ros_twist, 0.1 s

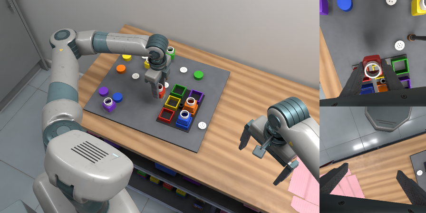R 510 -115 1098, 0 0 -100, 0 100 0, 128. L 506 391 914, 1 1 -100, 90 43 1, 43. Base. Camera 68 -253 1958, 31 46 -83, 81 -59 -2

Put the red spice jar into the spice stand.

right_twist: {linear: {x: 0.000, y: 0.000, z: 0.000}, angular: {x: 0.00, y: 0.00, z: 0.00}}
right_gripper: {position: 0.128}
left_twist: {linear: {x: -0.031, y: -0.149, z: -0.014}, angular: {x: 0.01, y: 0.00, z: 0.17}}
left_gripper: {position: 0.037}
cmd_vel: {linear: {x: 0.000, y: 0.000}, angular: {z: 0.00}}
